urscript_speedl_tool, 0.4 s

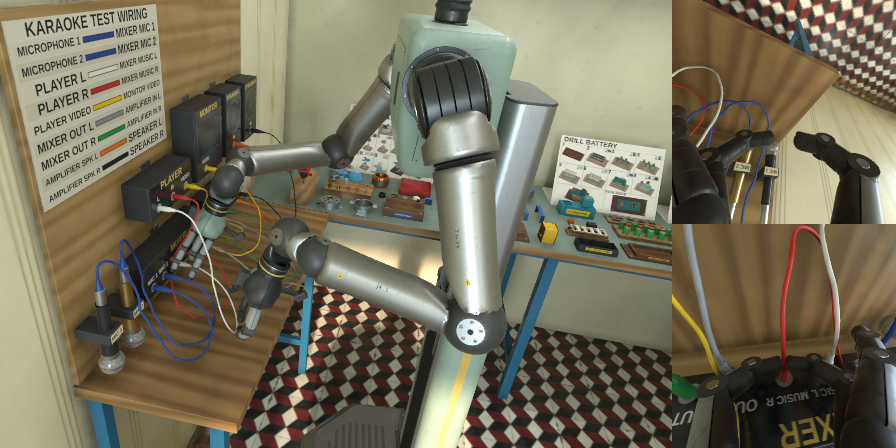R -303 706 1047, -36 93 -10, -10 -14 -99, 1, tips 0 -11 127, 23 81 144, 0 8 130, -23 81 143. L -136 669 754, -40 92 -7, 16 0 -99, 19, tips 0 19 129, 23 -102 129, 0 -18 131, -23 -102 129. Base. Camera 821, 4 48 88, 100 -9 0

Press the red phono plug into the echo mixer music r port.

speedl(in_tool([0.004, 0.001, -0.002, 0.00, 0.00, 0.00]), a=5) # right
rq_move(208) # right
set_thumb([0.000, -0.041, 0.016]) # right
set_index([0.000, 0.032, -0.024]) # right
set_middle([0.000, 0.056, 0.024]) # right
set_ring([0.000, 0.035, -0.024]) # right
speedl(in_tool([0.000, 0.001, -0.001, 0.00, 0.00, 0.00]), a=5) # left
rq_move(216) # left
set_thumb([0.000, 0.000, 0.000]) # left
set_index([0.000, 0.000, 0.000]) # left
set_middle([0.000, 0.000, 0.000]) # left
set_ring([0.000, 0.000, 0.000]) # left
set_base([0.000, 0.000, 0.000])
